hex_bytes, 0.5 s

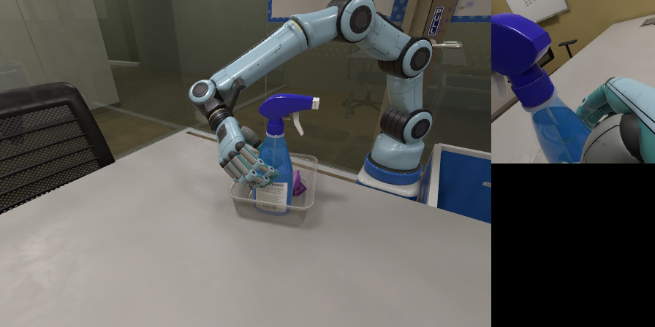R 57 312 517, 80 58 -19, -23 -1 -97, 41, tips 18 27 148, 24 84 149, 4 86 149, -15 85 145, -33 82 130. Camera 443, -1 50 86, 100 2 0

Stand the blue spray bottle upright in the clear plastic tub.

7F180280A800800800A0E7DF62A89A8069128457F089F82B7F4854811800800800
